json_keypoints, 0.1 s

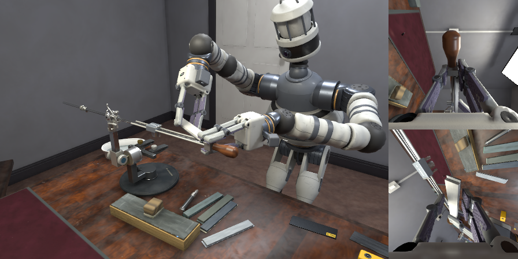R 686 -49 298, 62 27 -74, -78 37 -51, 38. L 731 57 285, 95 -31 0, 0 0 100, 21. Camera 1188 401 555, -70 -60 -38, -64 77 -3
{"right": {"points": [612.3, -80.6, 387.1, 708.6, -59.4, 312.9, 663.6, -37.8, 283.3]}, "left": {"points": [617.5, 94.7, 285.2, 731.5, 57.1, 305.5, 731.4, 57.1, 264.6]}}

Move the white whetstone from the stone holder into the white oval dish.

{"right": {"points": [612.9, -80.4, 387.6, 694.5, -50.1, 304.3, 678.9, -43.1, 293.9]}, "left": {"points": [617.5, 94.8, 285.6, 731.5, 57.1, 304.3, 731.5, 57.4, 266.4]}}
